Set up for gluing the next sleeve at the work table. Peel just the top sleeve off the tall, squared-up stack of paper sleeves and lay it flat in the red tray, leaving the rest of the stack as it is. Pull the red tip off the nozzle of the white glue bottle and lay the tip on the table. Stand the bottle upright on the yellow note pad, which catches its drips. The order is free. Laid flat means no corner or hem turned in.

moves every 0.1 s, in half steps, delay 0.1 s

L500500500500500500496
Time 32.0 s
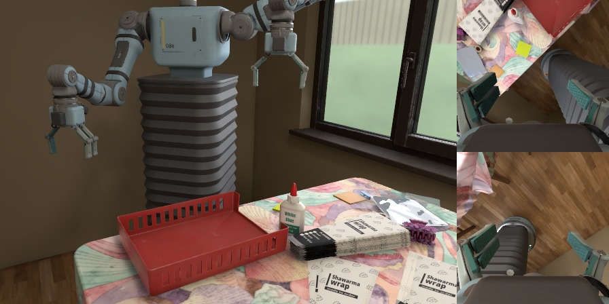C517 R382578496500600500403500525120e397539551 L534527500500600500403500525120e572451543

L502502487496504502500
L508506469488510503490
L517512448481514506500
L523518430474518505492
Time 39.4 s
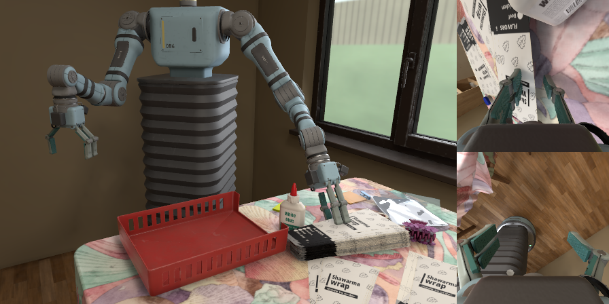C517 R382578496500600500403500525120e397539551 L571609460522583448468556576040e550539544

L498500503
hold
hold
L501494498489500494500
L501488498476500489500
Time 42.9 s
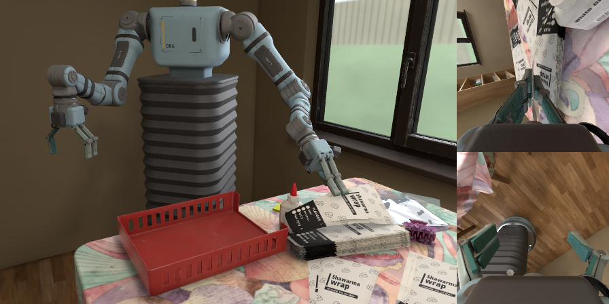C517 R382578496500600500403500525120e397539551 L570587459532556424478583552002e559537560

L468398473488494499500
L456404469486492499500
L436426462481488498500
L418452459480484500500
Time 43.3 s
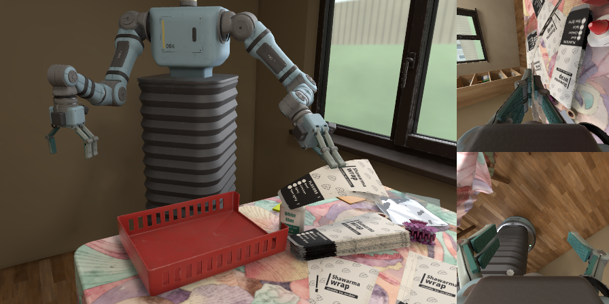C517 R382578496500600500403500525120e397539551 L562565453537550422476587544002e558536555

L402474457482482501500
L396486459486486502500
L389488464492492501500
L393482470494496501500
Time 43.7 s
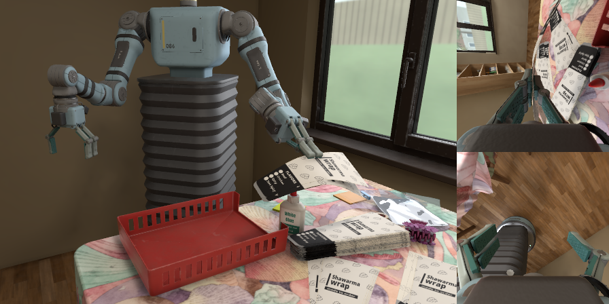C517 R382578496500600500403500525120e397539551 L542560445546542421471590531002e528549546

L395476474
L400476477500500503500
L435486486
hold
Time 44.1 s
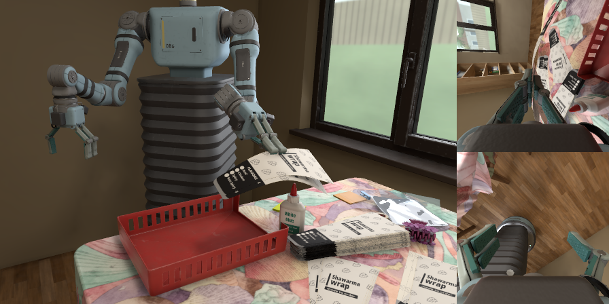C517 R382578496500600500403500525120e397539551 L523556440547541422470590530002e510549541

L500500500
hold
L502500501
hold
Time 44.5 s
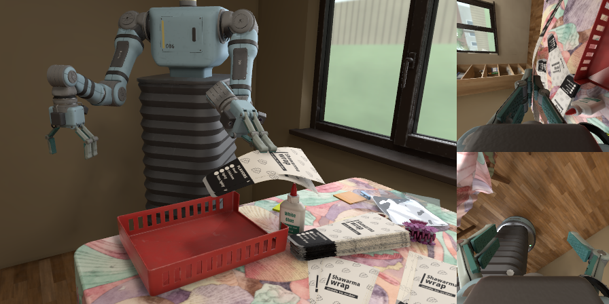C517 R383578496500600500403500525120e397539551 L520556439546542422469590530002e507549540

hold
hold
hold
hold
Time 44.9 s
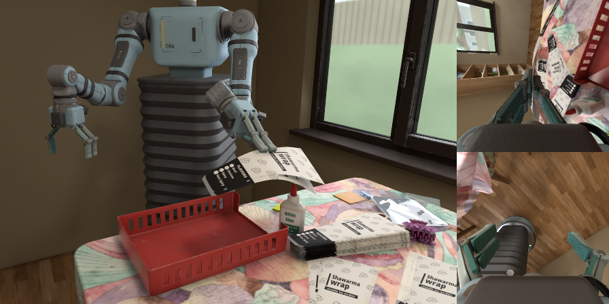C517 R382578496500600500403500525120e397539551 L519556439546542422469590530002e507549540

hold
hold
hold
hold
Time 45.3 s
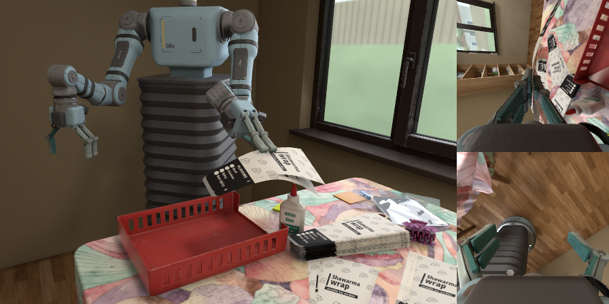C517 R382578496500600500403500525120e397539551 L520556439546542422469590530002e507549540

hold
L522508501501500498522
L545518504500502497517
L567526508500504497500
L583528510501506496500
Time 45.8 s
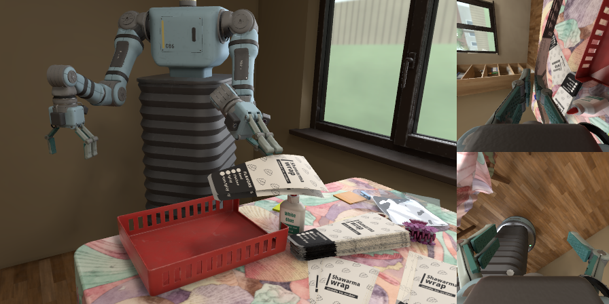C517 R382578496500600500403500525120e397539551 L526558440546541421471591531019e516550542

L589524512501506496496
L589518514501508496491
L590512517504508495500
L588506519504508495497
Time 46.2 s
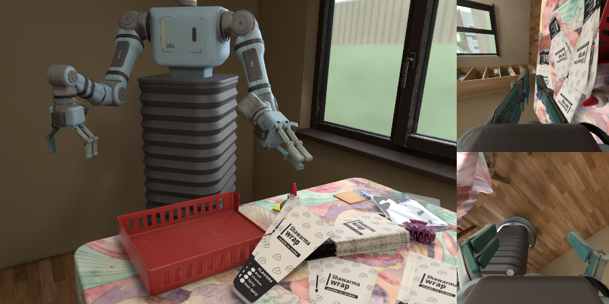C517 R382578496500600500403500525120e397539551 L542563442543540419475591532010e532548546

L590502520505510496500
L590500520507512498495
L583510520507510498500
L574530518508508499500
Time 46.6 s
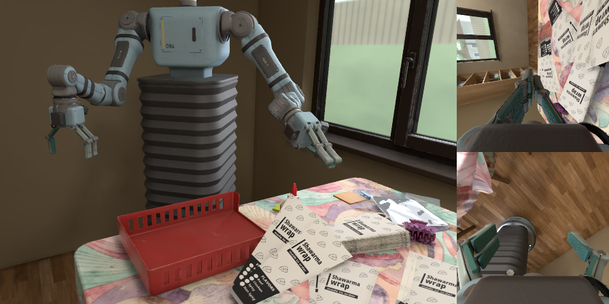C517 R382578496500600500403500525120e397539551 L561564446538542418480591537000e554539551

L558552516507504500500
L539566514504502501500
L522572514507500500500
L508570516509498502500
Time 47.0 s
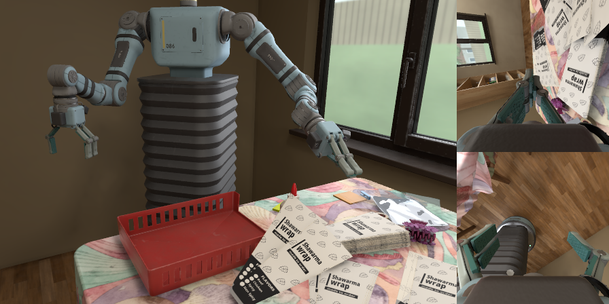C517 R383578496500600500403500525120e397539551 L574573449534546418482589542000e561534554

L498564516508498503500
L492560517508500503500
L490556517508500503500
L490554517508500503500
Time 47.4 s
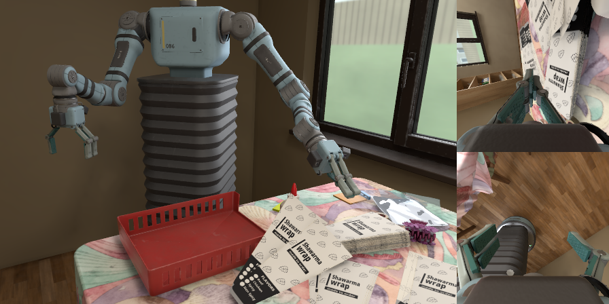C517 R382578496500600500403500525120e397539551 L575587452533550420480586546000e556538554

L491550516506500502500
L491546516506500502500
L492538514
L494532511503500502500
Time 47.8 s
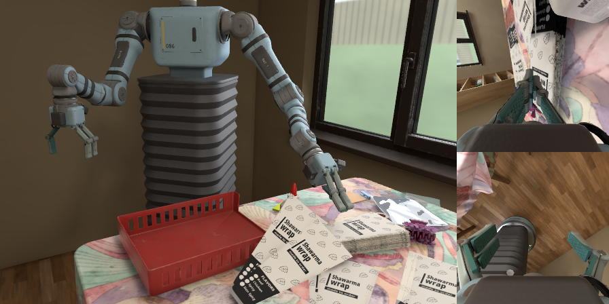C517 R382578496500600500403500525120e397539551 L573599455532555423479584550000e550542554

L497526508
L496518505
L498510503
hold
